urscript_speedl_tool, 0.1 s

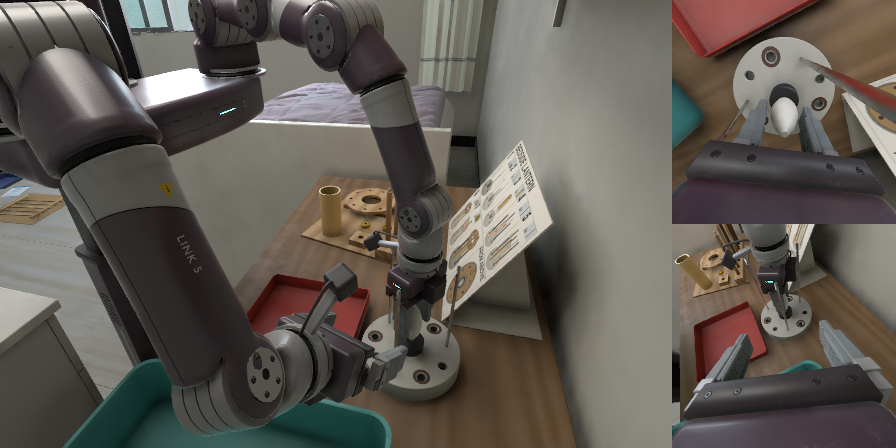R 15 372 333, 47 57 68, 82 1 -57, 94. L 114 495 484, -1 100 2, 77 0 64, 46. Base. Camera 598, -2 52 86, 100 4 0

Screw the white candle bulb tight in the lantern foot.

speedl(in_tool([0.000, 0.000, 0.000, 0.00, 0.00, 0.00]), a=5) # right
rq_move(0) # right
speedl(in_tool([-0.004, -0.004, -0.003, 0.00, 0.01, -2.08]), a=5) # left
rq_move(131) # left
set_base([0.000, 0.000, 0.00])
